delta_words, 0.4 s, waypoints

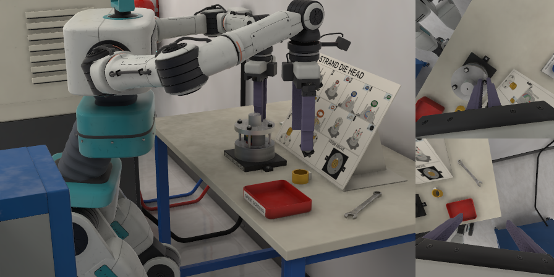R 196 482 1426, 0 100 0, 2 0 -100, 128. L 140 586 1901, 0 100 0, 42 0 91, 12. Base. Camera 706, -1 32 95, 100 2 0

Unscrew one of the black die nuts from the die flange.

R up 1 L right 0 ccw 52 close 12 B500500500
